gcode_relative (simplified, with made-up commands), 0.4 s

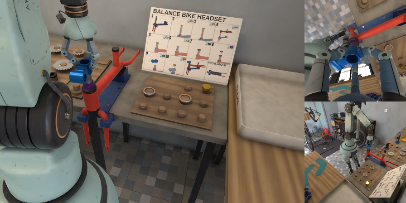R 283 126 230, -1 1 -100, 71 -70 -1, 37, tips 0 -26 146, 22 13 145, -24 14 146. Base. Camera -195 -296 598, 70 28 -66, 40 -92 4

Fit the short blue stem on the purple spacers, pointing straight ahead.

G91 G1 X-0.3 Y0.0 Z-21.7 A0.0 B0.0 C0.0 S22.9
M100 (thumb) -1.0 0.1 0.1
M100 (index) 0.9 -0.9 0.4
